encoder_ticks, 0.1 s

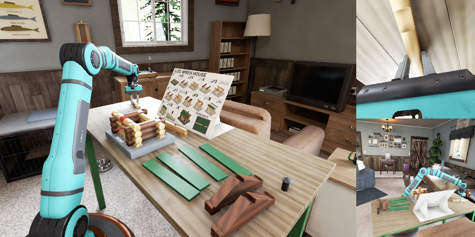R joints -44 25 81 0 73 -30, 663 584 17, 0 0 -100, -96 27 0, 28. Camera 77 -614 405, 59 72 -37, 77 -64 -2
1546,2337,2970,2049,2881,1701,28

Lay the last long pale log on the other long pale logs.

1547,2331,2964,2049,2893,1700,25
